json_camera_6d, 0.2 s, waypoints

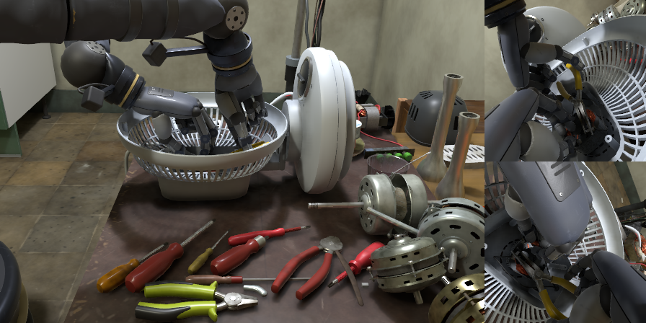R 4 -22 745, 30 94 14, -12 -11 99, 39, tips 15 10 125, 15 84 126, 6 43 74, -10 40 66, -21 39 59. L -79 -10 783, 30 83 46, -95 31 6, 5, tips 15 -38 122, 24 -57 124, 6 -59 124, -10 -41 61, -21 -41 55. Camera 396, 2 -89 -45
{"right": {"position": [0.004, -0.022, 0.745], "rotation": [-0.946, 0.314, -0.077, -0.116, -0.109, 0.987], "gripper": 0.039, "thumb": [0.015, 0.010, 0.125], "index": [0.015, 0.084, 0.126], "middle": [0.006, 0.043, 0.074], "ring": [-0.010, 0.040, 0.066], "little": [-0.021, 0.039, 0.059]}, "left": {"position": [-0.079, -0.010, 0.783], "rotation": [0.090, 0.460, -0.883, -0.949, 0.307, 0.063], "gripper": 0.005, "thumb": [0.015, -0.038, 0.122], "index": [0.024, -0.057, 0.124], "middle": [0.006, -0.059, 0.124], "ring": [-0.010, -0.041, 0.061], "little": [-0.021, -0.041, 0.055]}}

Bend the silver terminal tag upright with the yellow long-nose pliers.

{"right": {"position": [0.004, -0.018, 0.748], "rotation": [-0.945, 0.314, -0.089, -0.138, -0.137, 0.981], "gripper": 0.039, "thumb": [0.015, 0.012, 0.125], "index": [0.015, 0.082, 0.126], "middle": [0.006, 0.043, 0.074], "ring": [-0.010, 0.040, 0.066], "little": [-0.021, 0.039, 0.059]}, "left": {"position": [-0.079, -0.002, 0.788], "rotation": [0.092, 0.461, -0.883, -0.953, 0.298, 0.057], "gripper": 0.003, "thumb": [0.015, -0.038, 0.122], "index": [0.024, -0.057, 0.124], "middle": [0.006, -0.056, 0.124], "ring": [-0.010, -0.041, 0.061], "little": [-0.021, -0.040, 0.055]}}
